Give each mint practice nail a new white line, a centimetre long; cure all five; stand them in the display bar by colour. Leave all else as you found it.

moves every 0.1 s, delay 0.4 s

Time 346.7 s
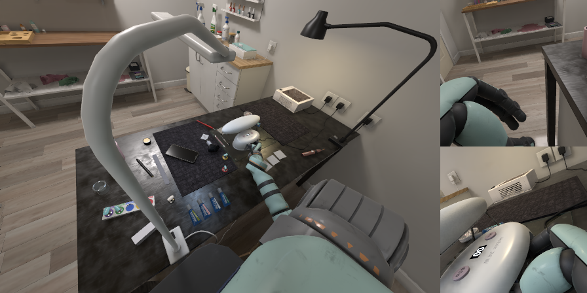C548 R554638388454534582587500549007t513525604i513553606m505537562e574622270 L386614244537582544576500436017t513476604i520446605m506446606e432620167 E460541

Rt500504500i501494500
Rt500504500i501494500
R501498499t500504500i501494500
Rt500504500i501494499
Rt500504500
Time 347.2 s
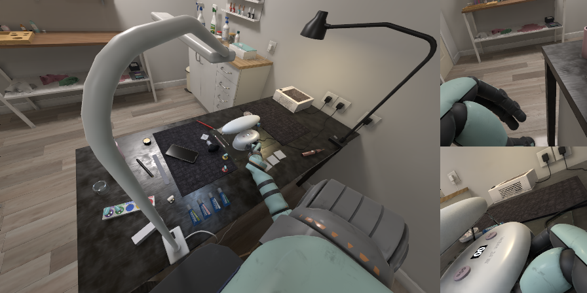C548 R554638388454534582587500549006t513525604i513553606m505537562e574623270 L386615244537582544577500436017t513476604i520446605m506446606e432620167 E460541

Rt500502499
Rt500503499i500496499m500500498
Rm500500497
hold
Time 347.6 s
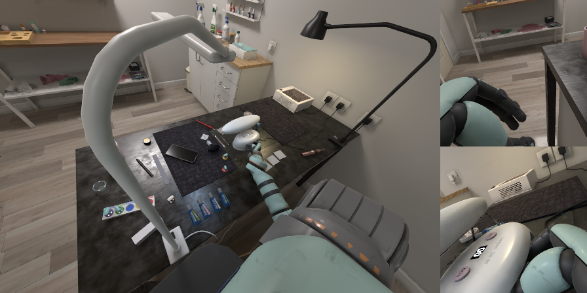C548 R554638388454534582587500549000t513529605i514546606m505537562e574623270 L386614244537582544576500436017t513476604i520446605m506446606e432620167 E460541

Rm500500498
hold
hold
R500497500
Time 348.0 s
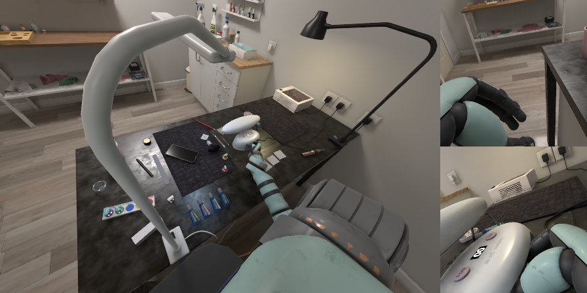C548 R554638388454534582587500549000t513530605i514545606m505537560e574623270 L386614244537582544576500436017t513476604i520446605m506446606e432620167 E460541

R501496499
R502497498
R503497495
R506497488
R510497480
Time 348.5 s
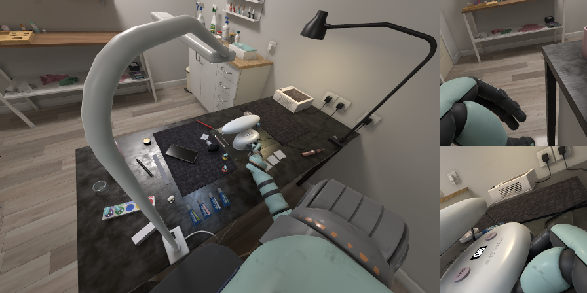C548 R554638388454534582587500549000t513529605i514545606m505537559e574622270 L386614244537582544576500436017t513476604i520446605m506446606e432620167 E460541

R511496471501499500500e514495473
R507493465501496500500e519491468
R489488467500491499500e518490473
R470485472499487498500e516491484
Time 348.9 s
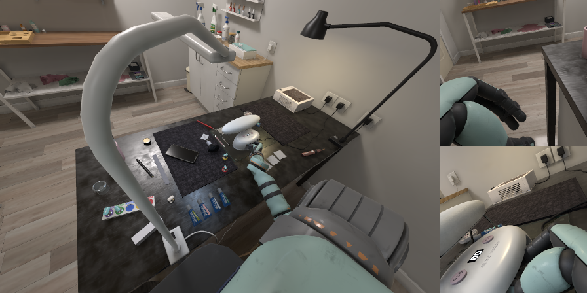C548 R555637386454534582587500549000t513529605i514545606m505537559e575622268 L386614244537582544576500436017t513476604i520446605m506446606e432620167 E460541

R461489475499485498500e514492490
R459493475500484498500e512492492
R458496474500484498500e511492495
R458498473499484498500e510494498
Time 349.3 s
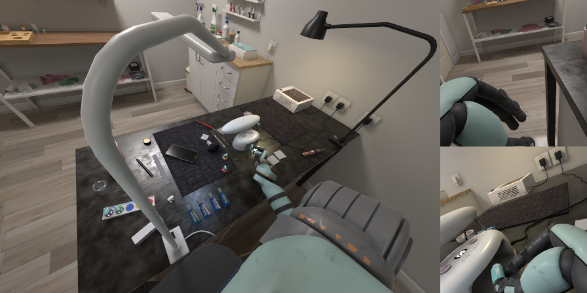C548 R556634372449535579584499555000t513529605i514545606m505537559e582619256 L386614244537582544576500436017t513476604i520446605m506446606e431620167 E460541

R458498473499483498500e510495501
R457498474500483499500e509495505
R457498474500483499500e508496509
R458499474499483498500e507498512
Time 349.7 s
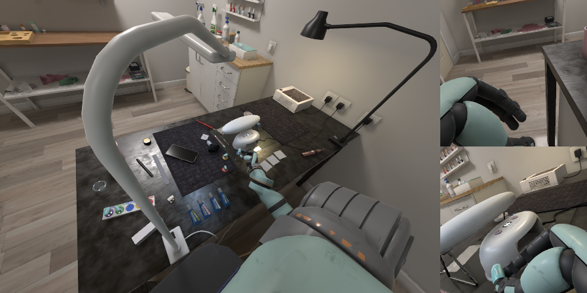C548 R537631361434538565570497572000t513529605i514545606m505537559e587616252 L386615244537582544576500436017t513476604i520446605m506446606e432620167 E460541

R458499474499483498500e505499516
R457498474499483498500e503500520
R457498474499484498500e501501523
R457498474499484498500
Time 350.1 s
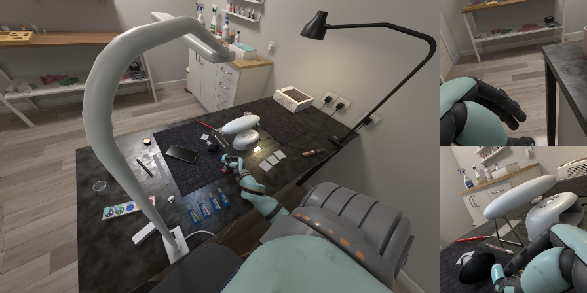C548 R518631349422540548551496586000t513529605i514545606m505537559e590614253 L386615244537582544577500436017t513476604i520446605m506446606e432620168 E460541

R458498474499483498500
R458498474499483498500
R457498474499483498500t501504499e488504533
R457498475499483498500e485504535
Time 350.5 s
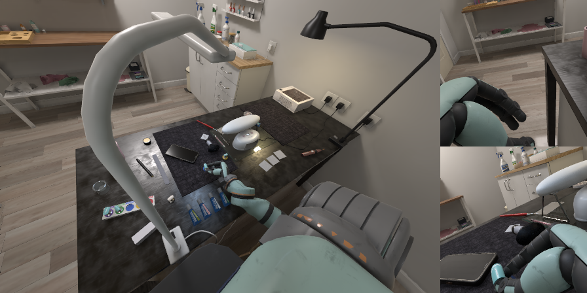C548 R499631337414543528529496596000t512529605i514545606m505537559e590615260 L386614244537582544576500436017t513476604i520446605m506446606e432620167 E460541

R457498475499483498500e480505534
R457499474499484498500e476505534
R457500474500484498500
R457501475500484498500
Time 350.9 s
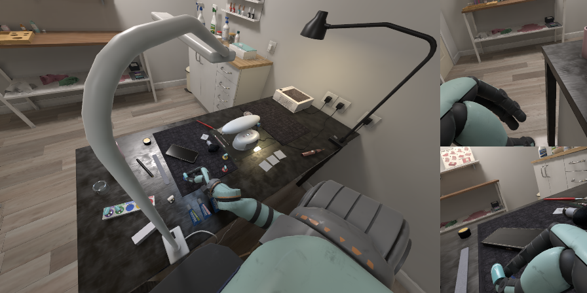C548 R480631325412547506505496600000t513529605i514545606m505537559e586617271 L386614244537582544577500436017t513476604i520446605m506446606e432620167 E460541

R461503477499485498500
R468505481499487498500
R476505486500490498500e479497521
R484503491500493499500e485497516
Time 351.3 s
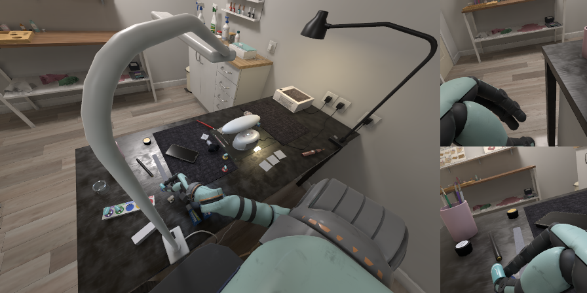C548 R461632313414549485482498598000t513530605i514545606m505537559e575620283 L386614244537582544576500436017t513476604i520446605m506446606e432620167 E460541

R493501495e492498508
hold
hold
hold
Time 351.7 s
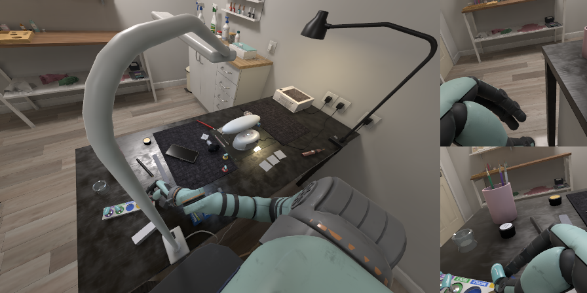C548 R447634304420551469464499593000t513530605i514545606m505537559e564620292 L386614244537582544577500436017t513476604i520446605m506446606e432620167 E460541

R492498495501500496500
R483497491502500493500
R482498491503499493500
R485499492503499494500
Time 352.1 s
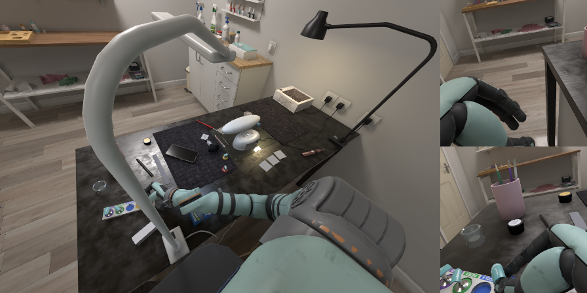C548 R445635302421552467461499592000t513530605i514545606m505537559e562620294 L386614244537582544577500436017t513476604i520446605m506446606e432620167 E460541

R491501494502500496500
R496503497
R498504498
R499503499
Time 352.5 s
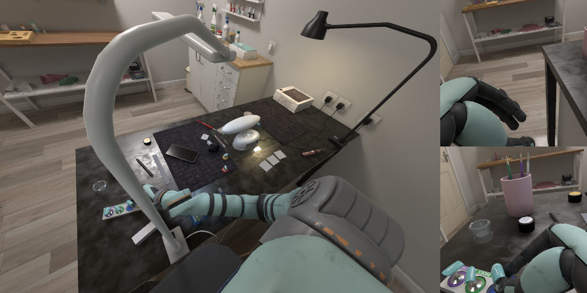C548 R438635299426559468460500592000t513530605i514545606m505537559e555621294 L386615244537582544577500436017t513476604i520446605m506446606e432620167 E460541

R499501499
R499499499
R499499498
R499499498
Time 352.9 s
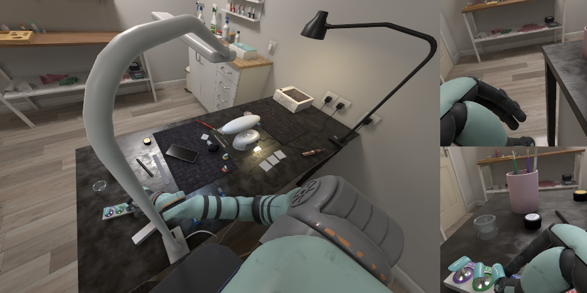C548 R436637298428562469460500592000t513530605i514545606m505537559e550622293 L386614244537582544576500436017t513476604i520446605m506446606e432620167 E460541

R499500499499500502500
R501501500498500504500
R503502501498500505500
R504503501498500505500e507499501
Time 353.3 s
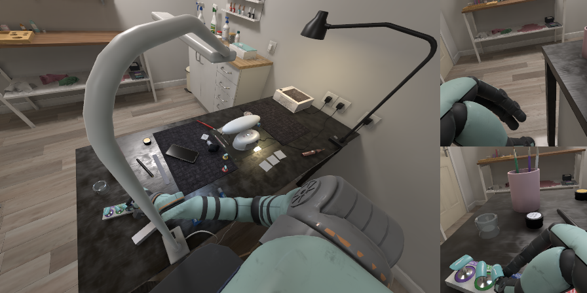C548 R435638297428562469460500592000t513530605i514545606m505537559e550622292 L386614244537582544576500436017t513476604i520446605m506446606e432620167 E460541

R504502501498500505500
R503502501498500505500
hold
hold
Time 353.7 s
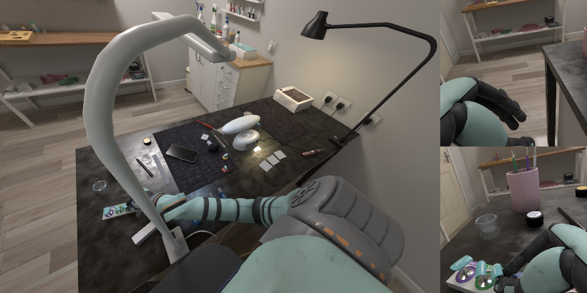C548 R435638298424556467460500592000t513530605i514545606m505537559e551622292 L386614244537582544576500436017t513476604i520446605m506446606e432620167 E460541

hold
Rt499502499i500498499
Rt500499500i500499500
Ri500501500
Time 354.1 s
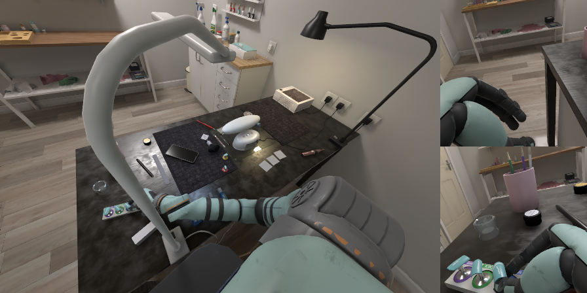C548 R436639298421552466460500592000t513530605i514545606m505537559e553622291 L386615244537582544576500436017t513476604i520446605m506446606e432620167 E460541

Rt501498500i500502500
Ri500502500
Rt500497500i499505500
Rt500493500i498515500m500500501
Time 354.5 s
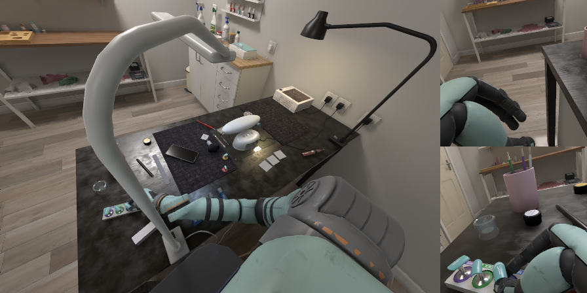C548 R436639298421552466460500592000t513529605i514546606m505537559e554622291 L386615244537582544576500436017t513476604i520446605m506446606e432620167 E460541

Ri498516499m500500503
Rt499496500i499510499
Rt500501500i500504499
Rt499503500i500500499m500500501
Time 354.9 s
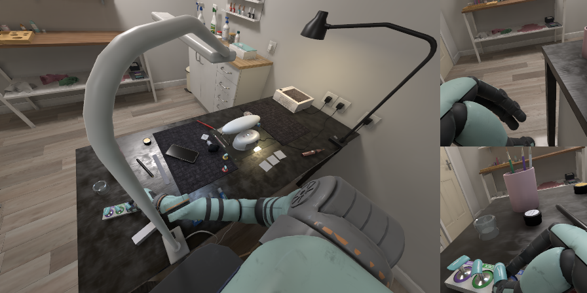C548 R436639298421552466460500592002t513526605i514545606m505537559e554622291 L386615244537582544576500436017t513476604i520446605m506446606e432620167 E460541

R501498500t500503500i500499499m500500501
R501497500i500499500
R501497500t500505499
R504497501i500499500m500500498
R511498504t500499500i500500501m500500501
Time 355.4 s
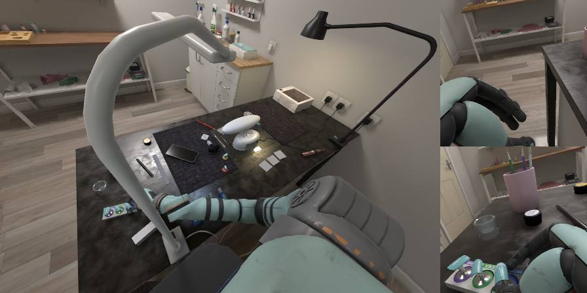C548 R436639298421552466460500592012t513522605i513557605m505537562e554622291 L386615244537582544576500436017t513476604i520446605m506446606e432620167 E460541

R518495507t500501500i500499500m500500501
R522491509t500502500i500498500m500500499
R522489509t500499500m499500500
R518488507i500499500e516492511
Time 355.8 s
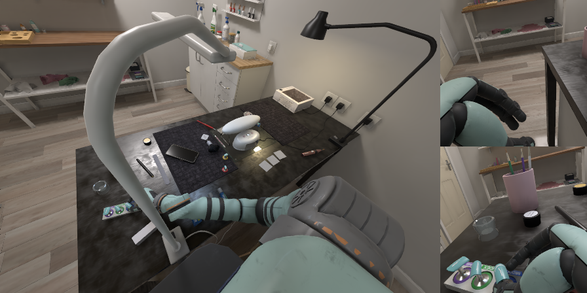C548 R436639298421552466460500592008t513526604i513556605m505537562e554622291 L386615244537582544576500436017t513476604i520446605m506446606e432620167 E460541

R512491504m500500501
R505495501
Rt500499500
hold
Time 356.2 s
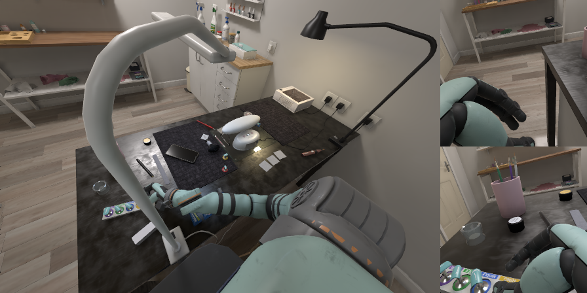C548 R446635302421552466461500592007t513526604i513555605m505537562e562620294 L386614244537582544576500436017t513476604i520446605m506446606e432620167 E460541

hold
R511494506500504500500t500494500i500506500
R522490512500507501500t500488500i500512500
R532488517500510501500t500488500i500512500
R539489522500513501500e530496483
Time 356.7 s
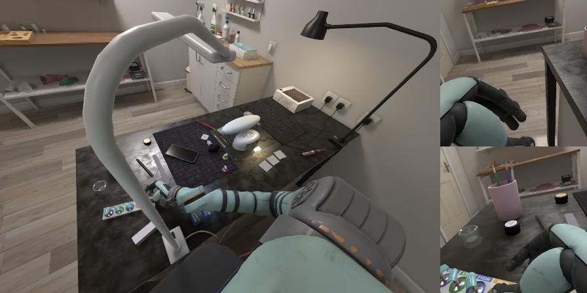C548 R448634303421552466460500592009t513524604i513555605m505537562e565618296 L386615244537582544576500436017t513476604i520446605m506446606e432620167 E460541

R542493524501515501500e531495480
R543496524501515501500e530494476
R543497525501515501500e528493474
R543498524501516501500e525493473
